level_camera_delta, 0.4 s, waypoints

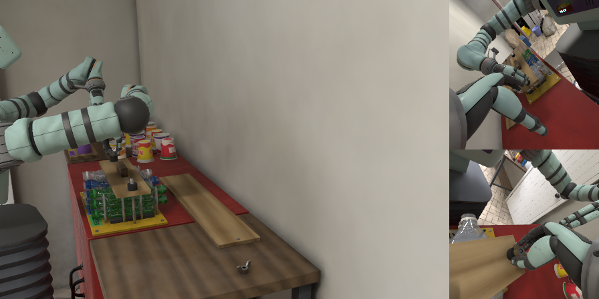R -361 370 1448, 0 100 0, -83 0 55, 26, tips 13 19 105, 17 58 106, 3 57 105. L -435 300 1569, 0 100 0, -45 0 89, 81, tips 13 10 103, 18 -89 104, 3 -89 106. Base. Camera 506, 0 25 97, 100 2 0

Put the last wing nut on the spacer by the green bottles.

R500500500500500499511t500494500i500506500m500507500 L500500500501501500499t500500500i500500500m500501500 B500500500
